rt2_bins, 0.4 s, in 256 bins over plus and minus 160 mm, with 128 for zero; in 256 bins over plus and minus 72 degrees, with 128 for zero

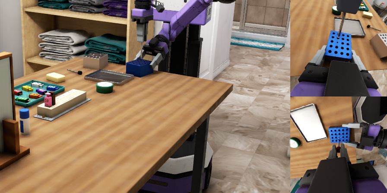R 553 -13 152, 1 2 -100, -98 18 0, 15. L 516 -9 38, 81 -26 -53, -30 -95 0, 76. Camera 2225 525 524, -90 -28 -33, -31 95 5

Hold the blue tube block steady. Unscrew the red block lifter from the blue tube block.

0 171 100 118 152 124 127 255 121 131 135 128 128 128 0
